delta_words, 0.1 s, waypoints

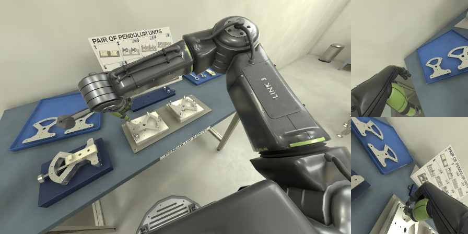R -189 336 309, 17 97 16, -57 -3 82, 0, tips 15 37 125, 16 55 126, 6 43 68, -10 41 61, -21 40 55. L -582 227 140, 0 100 1, 57 0 -82, 80, tips 15 1 124, 24 -95 125, 7 -94 125, -10 -40 66, -22 -39 60. Base. Camera 408, 0 74 68, 100 0 0

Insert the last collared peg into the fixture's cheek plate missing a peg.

R left 1 down 8 away 1 tipaway 0t500505498i501495498m500500500r500499501l501499501 L right 0 tipaway 0 open 1t500500500i500499500m500500500r500500500l500500499
